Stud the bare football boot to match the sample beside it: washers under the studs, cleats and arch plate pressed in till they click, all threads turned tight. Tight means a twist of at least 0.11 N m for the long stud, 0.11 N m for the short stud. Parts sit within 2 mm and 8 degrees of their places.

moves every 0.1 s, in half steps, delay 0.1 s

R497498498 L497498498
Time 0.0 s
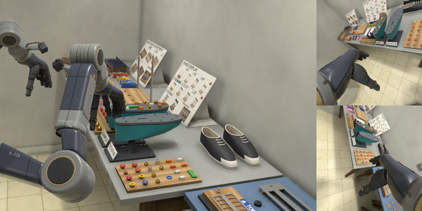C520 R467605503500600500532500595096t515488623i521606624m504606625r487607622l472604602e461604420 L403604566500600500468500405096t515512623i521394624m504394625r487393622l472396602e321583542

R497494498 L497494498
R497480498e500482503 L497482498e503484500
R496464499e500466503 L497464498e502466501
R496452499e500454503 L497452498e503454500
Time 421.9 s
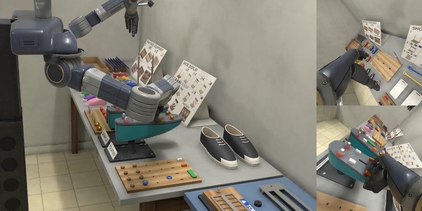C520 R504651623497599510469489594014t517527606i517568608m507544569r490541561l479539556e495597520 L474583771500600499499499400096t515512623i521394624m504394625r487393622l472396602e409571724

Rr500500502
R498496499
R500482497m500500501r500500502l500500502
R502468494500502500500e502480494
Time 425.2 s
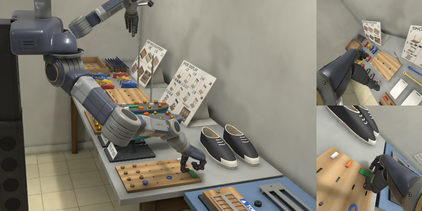C520 R547687579503600501594496534014t517526606i517568608m507543574r490540566l479539560e481610505 L474582771500600499499499400096t515512623i521394624m504394625r487393622l472396602e409571724

R500516497
R498512499
R498508499
R498502499
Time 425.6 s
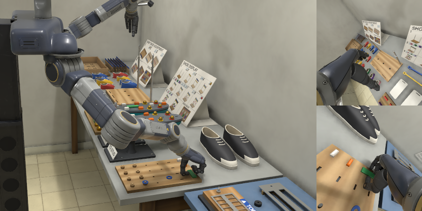C520 R547690579503600501594496533014t517526606i517568608m507543574r490540566l479539560e480613506 L474582771500600499499499400096t515512623i521394624m504394625r487393622l472396602e409571724

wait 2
Rt500504500i500496500
Rt500505500i500495500
Ri500495500
Ri500495500
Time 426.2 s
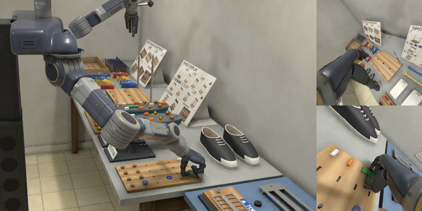C520 R547690579503600501594496533010t517529606i517565608m507543574r490540566l479539560e480613506 L474582771500600499499499400096t515512623i521394624m504394625r487393622l472396602e409571724

Ri500495500
Rt500497500i500497500
Rt500500499i500499499m500500499l500500499
Rt501503498i501497498m500500497r500500497l500500497
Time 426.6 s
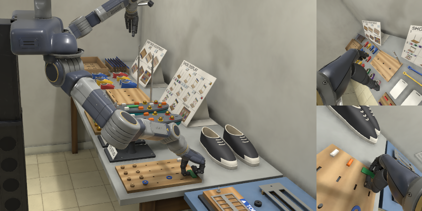C520 R547690579503600501594496533007t517530607i518561608m507543574r490540566l479539560e480613506 L474582771500600499499499400096t515512623i521394624m504394625r487393622l472396602e409571724

hold
Rt501504499i501495498m500500497r500500497l501500497
Ri501494498m500500497r500500497l501501498
Rt500503499m500500497l501501498
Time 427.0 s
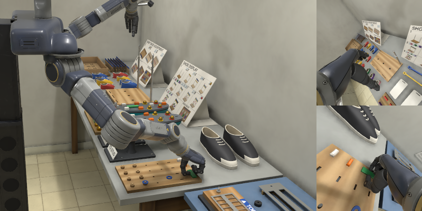C520 R547690579503600501594496533006t518531606i518561608m507543571r490540563l479539557e480613506 L474582771500600499499499400096t515512623i521394624m504394625r487393622l472396602e409571724

Rm500500497r500500497l500500498
R498498499m500500497r500501497l500500498
R498488499
R497476500500498500500m500500497r500501497l500501498
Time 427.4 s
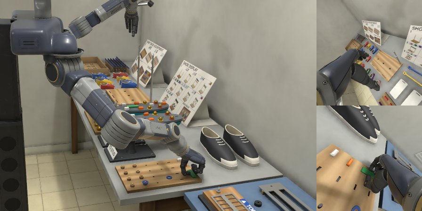C520 R547690579503600501594496533005t518532606i518560608m507543567r490540560l479540554e480613506 L474582771500600499499499400096t515512623i521394624m504394625r487393622l472396602e409571724

R489464509500490500500e510470493
R477456518500480500500e513458489
R463442530500466500500m500501498r500501499l500501499e517438487
R451430541500454500500e521418488
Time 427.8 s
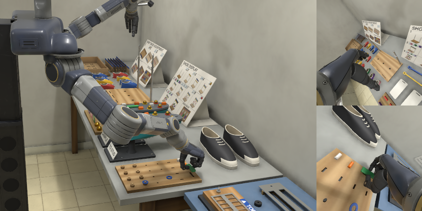C520 R545683581503600501591496541005t518532607i518560608m507543565r490541557l478541552e481607504 L474582771500600499499499400096t515512623i521394624m504394625r487393622l472396602e409571724

R446422548500448500500e527404500
R442420550502444501500t499503498m500501499r500501499e525394506
R441416551502444501500e521396515 Le506502499
R443416553502444501500
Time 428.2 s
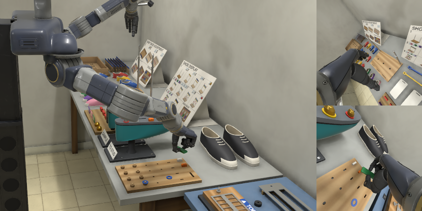C520 R534667591503600503570496571006t518532607i518560608m507545563r490542556l478542551e486588503 L474582771500600500499500400096t515512623i521394624m504394625r487393622l472396602e409571724

R442418554502444501500
R439422555502444501500
R433432560502442501500
R426448565502440501500e523520529
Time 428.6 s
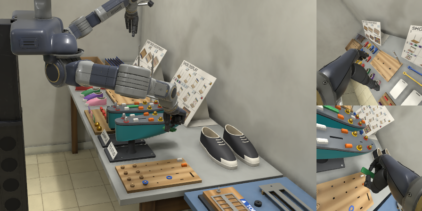C520 R522650602501600504536496593006t518532607i518560608m507545562r490542556l478542551e488575505 L474582771500600499499499400096t515512623i521394624m504394625r487393622l472396602e409572724

R422470572502440501500e534526549
R420486573500442500500e539528562
R422496572500446500500e538526567
R427500564502454501500
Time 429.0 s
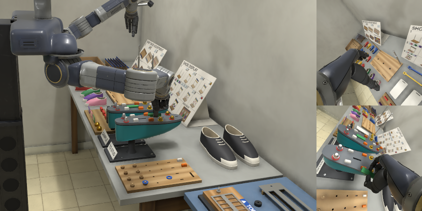C520 R505643618500600504492496600006t518532607i518560608m507545562r490542556l478542551e494580515 L474583771499600499499499400096t515512623i521394624m504394625r487393622l472396602e409572724

R450512543502468501500
R473520520500482500500
R489514505
hold
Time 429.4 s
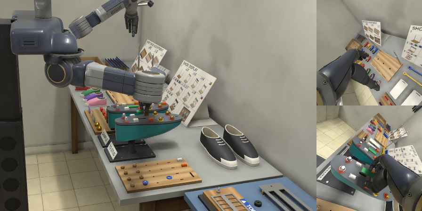C520 R494645628498600504467496594006t518532607i518560608m507545562r490542556l478542551e499585526 L474583771500600499499499400096t515512623i521394624m504394625r487393622l472396602e409572724

hold
hold
hold
hold
hold
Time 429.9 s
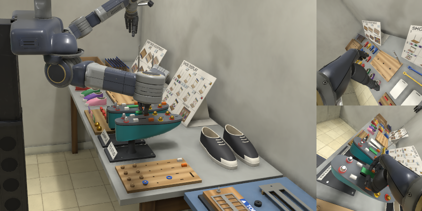C520 R494645628498600504467496594006t518532607i518560608m507545562r490542556l478542551e499585526 L474583771500600499499499400096t515512623i521394624m504394625r487393622l472396602e409572724

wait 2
R500510497500502500500
R500520497
R500520497500502500500
R500514497
R500512497e502498504
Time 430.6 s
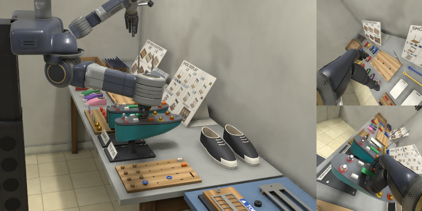C520 R494649628498600504468496595006t518532607i518560608m507545562r490542556l478542551e499587526 L474583771500600499499499400096t515512623i521394624m504394625r487393622l472396602e409572724

R498512496e500502503
R498506499
hold
hold
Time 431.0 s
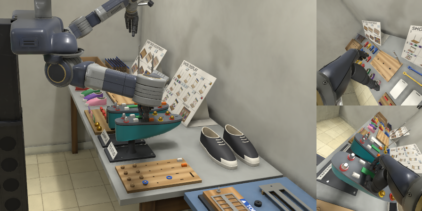C520 R494651628498600504468496595006t518532607i518560608m507545562r490542556l478542551e499588526 L474582771500600499499499400096t515512623i521394624m504394625r487393622l472396602e409571724

hold
R500500497t500508496i501491495m500499502r499500501
R500504497t501513493i503485492l501500501
R500506497t501516491i503483490m500500501l501500500
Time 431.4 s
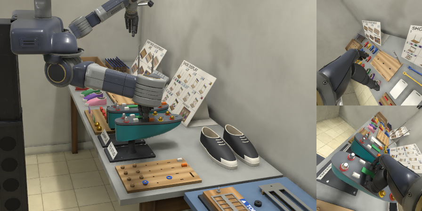C520 R494651628498600504468496595006t518532607i518560608m507545563r490542556l478542551e499588526 L474583771500600499499499400096t515512623i521394624m504394625r487393622l472396602e409572724

R498506499t502517490i504482489r500501500
R498510499t501517491m500501499r500501499l500500499
R498512499
R500516497498500499500
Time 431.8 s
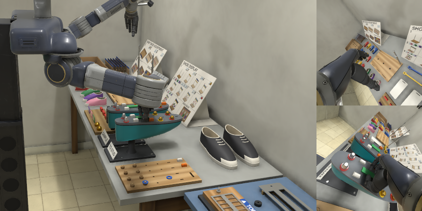C520 R494652628498600504468496595006t517532606i518560608m507545563r490543556l478542551e499588526 L474582771500600500499500400096t515512623i521394624m504394625r487393622l472396602e409571724

R500518497
R500518497
hold
R500512500
R498506499
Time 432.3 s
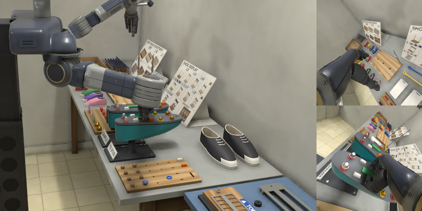C520 R494652628499600504468496595006t517532606i518561608m507545563r490543556l478542551e499589526 L474582771500600500499500400096t515512623i521394624m504394625r487393622l472396602e409571724

R498502499
R498498499
R500494497
hold
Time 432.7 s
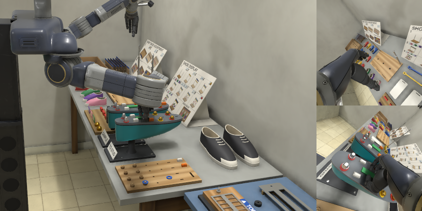C520 R494652628499600503468497595006t517532607i518560609m507545563r490543556l478542551e499588526 L474583771499600499499499400096t515512623i521394624m504394625r487393622l472396602e409572724

R501494498
Rt502518490
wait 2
Rt501509496i502490495
Rt500499500i500499500
Rt500498500i500502500
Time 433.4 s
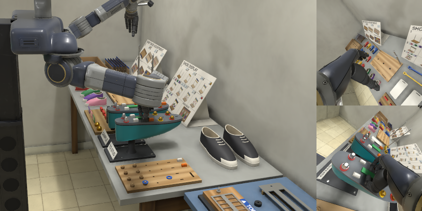C520 R494652628499600503468497595006t517532607i518560609m507545563r490543556l478542551e499588526 L474582771500600499499499400096t515512623i521394624m504394625r487393622l472396602e409571724

R500496497t500497500i500503500
Rt500496501i500504499
Rt500495500i499507499m500499503r500499502l500499501
Rt500498499i499505499m500499505r500500504l501497503
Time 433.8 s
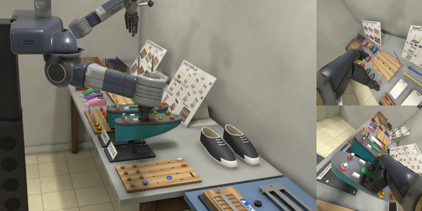C520 R494651628499600503468497595011t517529607i518563609m507545563r490543556l478542551e499588526 L474582771500600499499499400096t515512623i521394624m504394625r487393622l472396602e409571724

Rm500500506r500499504l500499504
Rm500500506r500497504l500499503
Rm500499505r500498504l500501504
Rm500499504r500498504l501499504
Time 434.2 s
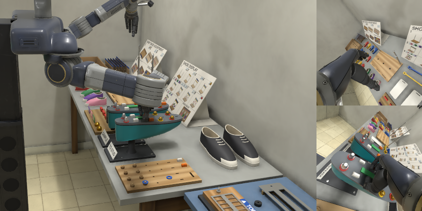C520 R494651628499600503468497595015t518526606i517568608m507545570r490541560l478540555e499588526 L474583771500600499499499400096t515512623i521394624m504394625r487393622l472396602e409571724

R498498499i500499500m500499503r500500502l501499504
R498488499r500500502
R500474497r500500502e501484498
R511470488r500500502e499484492
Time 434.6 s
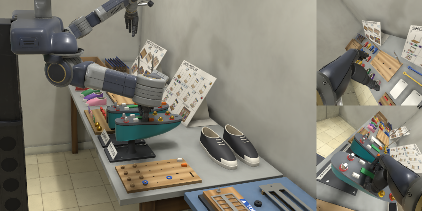C520 R494650628499600503468497595014t518526606i517567608m507543574r490540564l479539559e499588526 L474583771500600499499499400096t515512623i521394624m504394625r487393622l472396602e409571724

R531474473e492498480
R553482460502500501500e488508469
R572492448e487514471
R582500440502498501500e487518473
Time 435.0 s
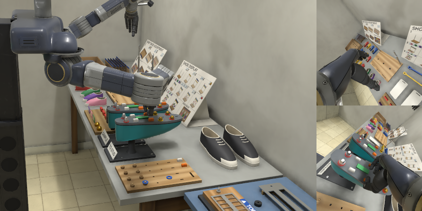C520 R501645623499600504468496595014t518527606i517567608m507543574r490540566l479539559e498586522 L474582771500600499499499400096t515512623i521394624m504394625r487393622l472396602e409571724

R583508439
R578528443
R572548448500498500500
R563566454e495538507
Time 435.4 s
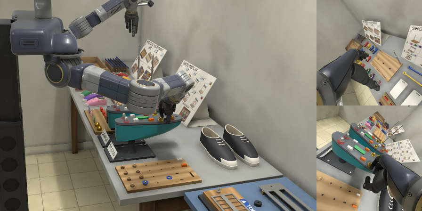C520 R519647611498600505467495594014t518527606i517567608m507543574r490540566l479539559e495591517 L474582771500600499499499400096t515512623i521394624m504394625r487393622l472396602e409572724

R553576460501498498500e498538513
R550582462e501544523
R548582463e500544527
R546580467500500500500e503542537
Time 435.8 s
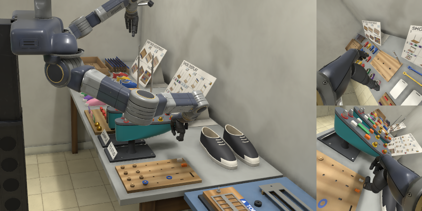C520 R532664602498600506466494594014t518527606i517567608m507543574r490540566l479539559e494600520 L474582771500600499499499400096t515512623i521394624m504394625r487393622l472396602e409572724

R540578472e504538542
R527568480e502532538
R510550490e502524528
R501528496e500514517
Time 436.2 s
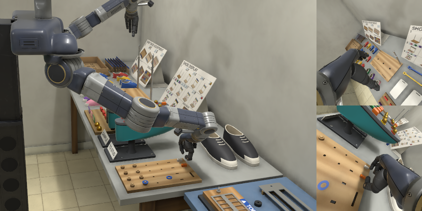C520 R540681596497600506466494594014t518527606i517567608m507543574r490540566l479539559e495609527 L474582771500600499499499400096t515512623i521394624m504394625r487393622l472396602e409572724

R498510499501500498500e500506510
R498500499
hold
hold
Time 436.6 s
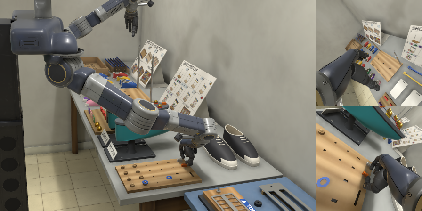C520 R541684596498600506466493594014t518527606i517567608m507543574r490540566l479539559e494611529 L474582771500600499499499400096t515512623i521394624m504394625r487393622l472396602e409572724

hold
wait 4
R497508500
R498518503
R498520503
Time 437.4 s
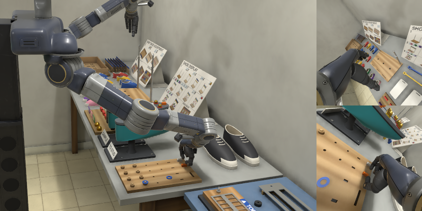C520 R541685596498600506466493594014t518527606i517567608m507543574r490540566l479539559e494611529 L474582771500600499499499400096t515512623i521394624m504394625r487393622l472396602e409572724

R497516500498502499500
R498514499
R497512498500500500500
hold
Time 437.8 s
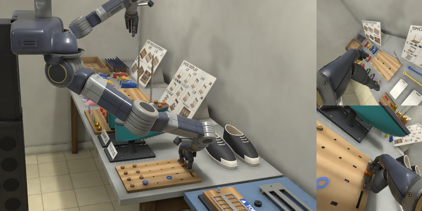C520 R541689597498600505466494594014t518527606i517567608m507543574r490540566l479539559e494613531 L474582771500600499499499400096t515512623i521394624m504394625r487393622l472396602e409572724

R498502499
R498500499
hold
hold
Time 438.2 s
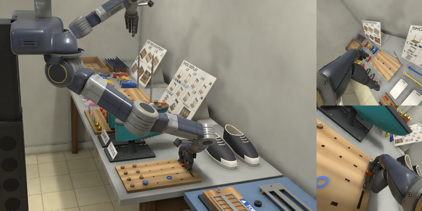C520 R541690597498600506466494594014t518527606i517567608m507543574r490540566l479539559e494614532 L474582771500600499499499400096t515512623i521394624m504394625r487393622l472396602e409572724

Rt500504500i501495500
Rt500510500
Ri501494500
Rt500502500i500494500
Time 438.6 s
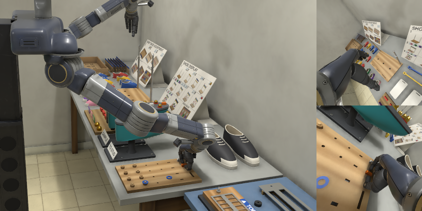C520 R541690597498600506466494594008t517530607i518563608m507543574r490540566l479539559e494614532 L474582771500600499499499400096t515512623i521394624m504394625r487393622l472396602e409572724

Rt500499500
Rt500497499i500497498
Rt501506496i502492495m500500498r500501498l500501498
Rt500502500i500499500m499500500r500501500l501500500
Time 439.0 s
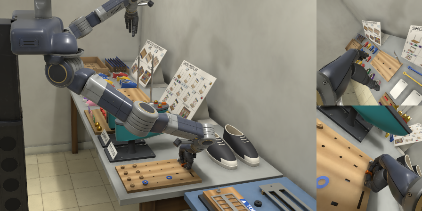C520 R541690597498600506466494594002t518533606i518558608m507543574r490540566l479539559e494614532 L474582771500600499499499400096t515512623i521394624m504394625r487393622l472396602e409572724

Rt500503499i500497499
Rt501509496i502491496m500500498r500500498l500500499
Rt502513492i503487491m500500497l500500497
Rt501511494i502489493r500500497
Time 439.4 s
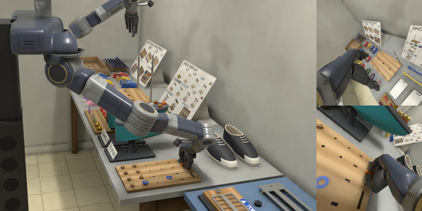C520 R541690597498600506466494594000t518535606i519556607m506543573r490541565l479539559e494614532 L474582771500600499499499400096t515512623i521394624m504394625r487393622l472396602e409572724

Rt501510495i501489494m500500497r500500497l501501497
Rt501509496i502491495m500500497r500500497
Rt501508497i502492496m500500497l501501498
R498496499t501506498i501494497m500500497r500500497l500500498
